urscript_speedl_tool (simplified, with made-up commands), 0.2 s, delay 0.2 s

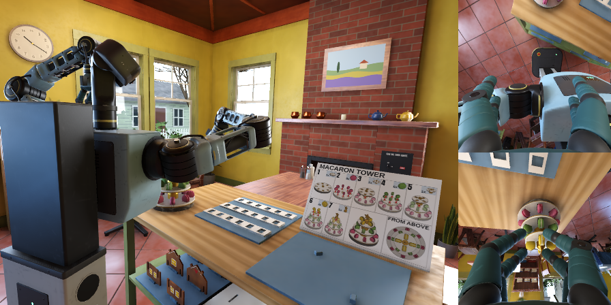R -106 182 1118, -43 87 25, -54 -2 -84, 24, tips 19 -20 131, 19 20 131, -19 20 131, -19 -20 131. L -477 -2 870, 0 100 0, 94 0 -35, 112, tips 19 66 131, 19 -66 131, -19 -66 131, -19 66 131. Base. Camera 451, 0 14 99, 100 -3 0

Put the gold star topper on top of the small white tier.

halt
